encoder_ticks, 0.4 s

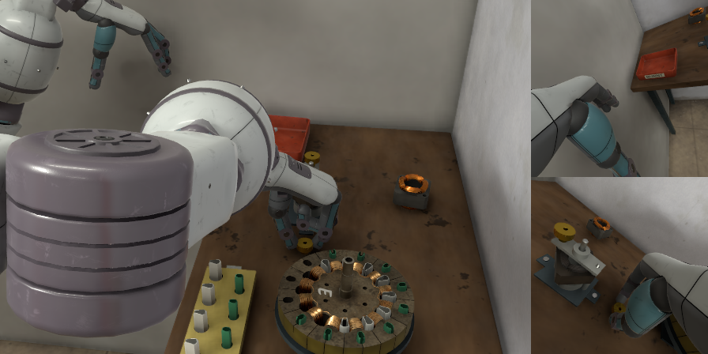R joints 117 46 -112 107 -134 73 -80, 767 -225 27, 0 0 -100, 89 -45 0, 8, tips 23 39 153, 23 80 154, 9 55 79. L joints 49 9 5 128 11 -115 2, 642 263 138, 0 0 -100, -100 0 0, 119, tips 21 14 152, 30 -130 154, 6 -130 154. Torso joints 455. Base. Camera 377 -862 652, 37 74 -56, 89 -45 0
3380,2576,777,3260,524,2878,1143,8,23,39,153,23,80,154,9,55,79,2602,2156,2104,3507,2178,745,2074,119,21,14,152,30,-130,154,6,-130,154,455,0,0,2048

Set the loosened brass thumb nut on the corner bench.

3379,2576,777,3260,524,2877,1143,10,23,38,153,23,81,154,9,55,79,2603,2156,2104,3508,2178,744,2074,119,21,13,152,30,-130,154,6,-130,154,455,0,0,2048
